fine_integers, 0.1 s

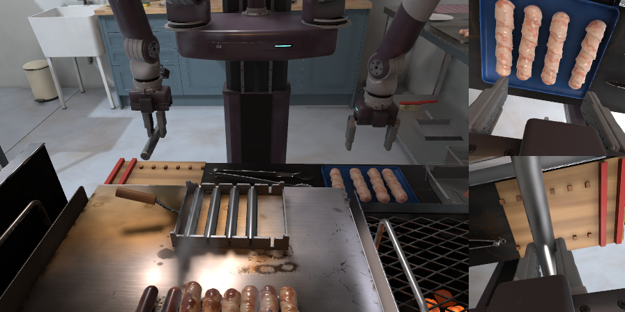R 263 -262 195, -1 -1 -100, 0 -100 1, 23. L 228 310 136, 0 0 -100, 1 -100 0, 94. Base. Camera 1025 13 625, -83 -8 -55, -7 100 -3
26256,-26187,19460,31298,-10,-161,2278,22849,30983,13626,31397,150,-57,9400,0,0,0

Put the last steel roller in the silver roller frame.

29219,-21551,19691,31402,-3,-82,0,22836,30972,13633,31386,149,-49,9400,-20,-20,0
